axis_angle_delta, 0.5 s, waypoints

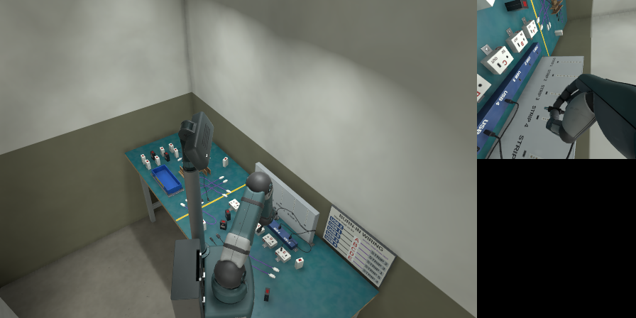R 343 496 215, 66 18 -73, -23 97 3, 0, tips 18 35 107, 18 55 109, 6 46 62. Base. Camera 25 -674 1617, 7 76 -65, 100 -8 1

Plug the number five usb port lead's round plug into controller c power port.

position: -7.9 8.3 -2.4; rotation: 0.01 0.03 1.00 10.1; gripper: 0.0; thumb: 0.5 2.7 -2.0; index: 0.7 -2.6 -2.4; middle: 0.0 0.0 0.0
base: 0.0 0.0 0.0
